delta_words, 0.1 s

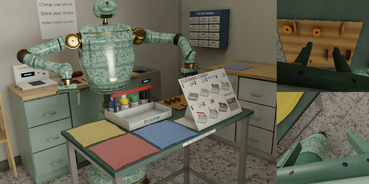R -455 496 1548, 2 99 -16, -100 0 -9, 110. L 331 470 1766, 0 100 0, -89 0 -45, 50. Base. Camera 610, -1 27 96, 100 5 0

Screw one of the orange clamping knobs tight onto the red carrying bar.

R right 0 L right 14 down 13 away 8 ccw 3 B500500500
